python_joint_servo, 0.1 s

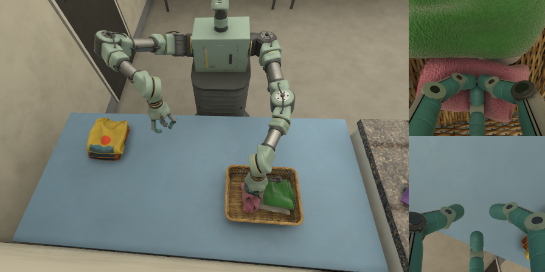R joints 132 43 -124 107 -94 92 -63, 476 -244 1009, 8 0 -100, 0 -100 0, 36, tips 0 -26 146, 23 13 146, -23 13 146. L joints 92 12 -103 40 -112 89 31, 711 172 848, 18 3 -98, 85 49 17, 3, tips 0 10 146, 8 -5 147, -8 -4 146. Torso joints 280. Base. Camera 986 37 1835, -49 -10 -87, -8 99 -7
right.servo_j([2.302, 0.749, -2.157, 1.874, -1.638, 1.602, -1.108])
right.gripper.move(0.036)
right.move_thumb(0.000, -0.026, 0.146)
right.move_index(0.023, 0.013, 0.146)
right.move_middle(-0.023, 0.013, 0.146)
left.servo_j([1.601, 0.212, -1.789, 0.691, -1.955, 1.558, 0.544])
left.gripper.move(0.003)
left.move_thumb(0.000, 0.010, 0.146)
left.move_index(0.008, -0.005, 0.147)
left.move_middle(-0.008, -0.004, 0.146)
torso.move(0.280)
base.move(0.000, 0.000, 0.000)

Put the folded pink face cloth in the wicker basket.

right.servo_j([2.302, 0.748, -2.157, 1.873, -1.638, 1.602, -1.108])
left.servo_j([1.610, 0.208, -1.792, 0.683, -1.952, 1.571, 0.532])
left.gripper.move(0.021)
left.move_thumb(0.000, 0.021, 0.147)
left.move_index(0.020, -0.013, 0.148)
left.move_middle(-0.020, -0.014, 0.147)
